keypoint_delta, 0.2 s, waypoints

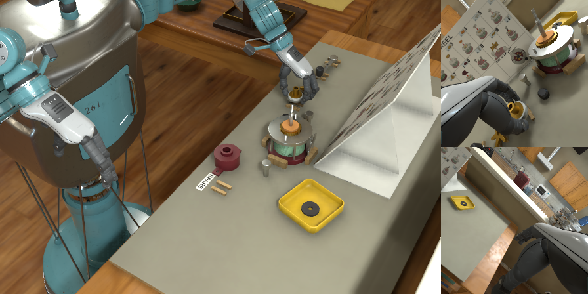R -247 629 640, 0 100 0, 83 0 -55, 96, tips 15 -12 123, 21 106 124, 4 106 125. L 174 893 1154, 0 100 0, -83 0 55, 41, tips 15 -18 125, 24 -73 126, 6 -74 125. Base. Camera 944, -2 68 73, 100 3 0

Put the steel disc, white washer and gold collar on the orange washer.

R500500500t500500500 L497413486514499491488499508t501491499i499505499m500505499 B500500500
